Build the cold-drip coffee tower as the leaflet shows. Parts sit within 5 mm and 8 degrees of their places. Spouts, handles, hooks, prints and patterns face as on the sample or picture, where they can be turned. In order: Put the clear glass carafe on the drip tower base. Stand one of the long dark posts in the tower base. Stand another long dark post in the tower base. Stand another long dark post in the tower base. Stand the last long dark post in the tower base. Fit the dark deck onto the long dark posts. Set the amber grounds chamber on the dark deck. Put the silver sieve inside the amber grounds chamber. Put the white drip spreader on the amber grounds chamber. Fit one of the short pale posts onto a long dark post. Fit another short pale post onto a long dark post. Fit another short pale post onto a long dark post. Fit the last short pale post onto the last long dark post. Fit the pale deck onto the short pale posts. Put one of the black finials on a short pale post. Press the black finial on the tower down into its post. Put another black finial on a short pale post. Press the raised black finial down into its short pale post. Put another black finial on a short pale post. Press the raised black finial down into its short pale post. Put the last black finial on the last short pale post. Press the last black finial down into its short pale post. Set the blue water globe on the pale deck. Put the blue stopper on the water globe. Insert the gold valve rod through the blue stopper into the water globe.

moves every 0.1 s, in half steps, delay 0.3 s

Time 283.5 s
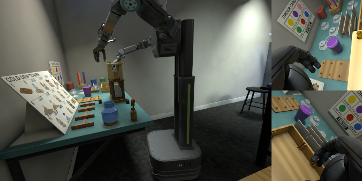C514 R441524597500600499415500448033t513517604i520562605m506562605r492534555l482533550e528459633 L436499477501600500585499448051t513493605i520429605m505429605r492467556l482467550e499435406

L484518481500548500500
L485520484502550501500
L486520485500550503500
L486532482500546503500e479546512
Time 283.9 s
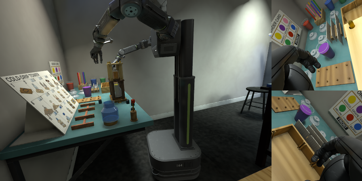C514 R441524597500600500415500448033t513517604i520562605m506562605r492534555l482533550e528459633 L433502474500600500568500427051t513493605i520429605m505429605r492467556l482467550e499442404

L481550478502536501500e479546514
L481578478500526500500
L483606482
L491626488
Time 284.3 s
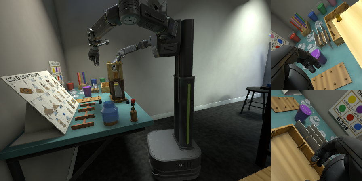C514 R441524597500600500415500448033t513517604i520562605m506562605r492534555l482533550e528459633 L430506471500600500546500411051t513493605i520429605m505429605r492467556l482467550e496450404

L498638493e488572516
L501642496e490574520
L502644497e487578528
L504640498e490580530
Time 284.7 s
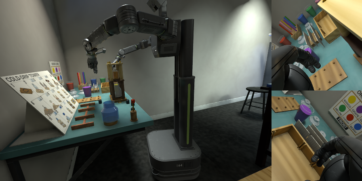C514 R441524597500600500415500448033t513517604i520562605m506562605r492534555l482533550e528460633 L427523468501600500536500407051t513493605i520429605m505429605r492467556l482467550e493462407

L504636498e492582534
L503618500e494574535
L503592500
L503560500
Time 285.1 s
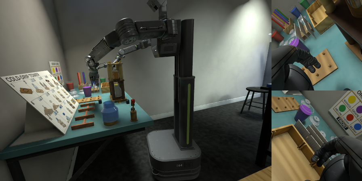C514 R441524597500600500415500448033t513517604i520562605m506562605r492534555l482533550e528459633 L427544468501600500536500407051t513493605i520429605m505429605r492467556l482467550e491472410

L504532498
hold
hold
hold
